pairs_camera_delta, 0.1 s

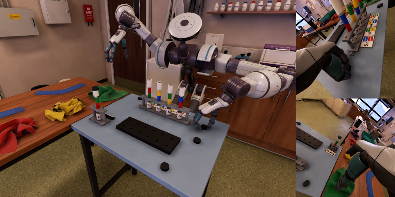R -190 -264 1027, -1 90 44, -59 35 -73, 119, tips 21 -14 152, 30 130 154, 6 130 155. L 301 143 851, -1 90 44, 99 -6 15, 40, tips 22 -27 153, 34 -87 155, 9 -88 154. Camera 1374, 1 -90 -45

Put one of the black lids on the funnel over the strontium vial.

R: position x=+0 y=+0 z=+0 | L: position x=+1 y=+2 z=+1 grip=-8 thumb thumb_x=+0 thumb_y=-3 thumb_z=+0 index index_x=+0 index_y=+6 index_z=+0 middle middle_x=+0 middle_y=+4 middle_z=+0
